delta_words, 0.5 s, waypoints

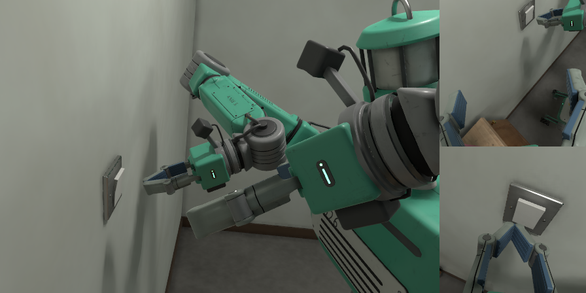R -90 319 549, -91 37 -21, -23 -1 97, 0. L 41 174 294, -59 64 49, 65 2 76, 116. Camera 1528, 4 39 92, 100 -10 0

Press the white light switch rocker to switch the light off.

R up 2 away 1 tipaway 0 open 1 L right 0 tipaway 0
